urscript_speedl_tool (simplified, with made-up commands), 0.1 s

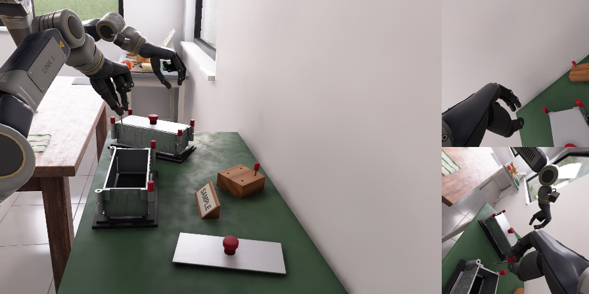R -223 240 781, 37 92 14, 2 -16 99, 5, tips 15 35 124, 24 55 125, 6 55 125, -10 43 56, -22 42 51. L -127 222 1031, 39 92 3, -92 39 -8, 20, tips 15 -29 125, 24 -64 126, 7 -64 126, -10 -40 66, -21 -39 60. Base. Camera 426, 3 38 92, 100 -8 0

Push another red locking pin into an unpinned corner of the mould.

right: speedl(in_tool([0.077, -0.011, 0.041, 0.00, 0.00, 0.00]), a=5)
right: rq_move(255)
right: set_thumb([0.000, 0.000, 0.000])
right: set_index([0.000, 0.000, 0.000])
right: set_middle([0.000, 0.000, 0.000])
right: set_ring([0.000, 0.000, 0.000])
right: set_little([0.000, 0.000, 0.000])
left: speedl(in_tool([0.000, 0.000, 0.000, 0.00, 0.00, 0.00]), a=5)
left: rq_move(203)
left: set_thumb([0.000, 0.000, 0.000])
left: set_index([0.000, 0.000, 0.000])
left: set_middle([0.000, 0.000, 0.000])
left: set_ring([0.000, 0.000, 0.000])
left: set_little([0.000, 0.000, 0.000])
set_base([0.000, 0.000, 0.00])
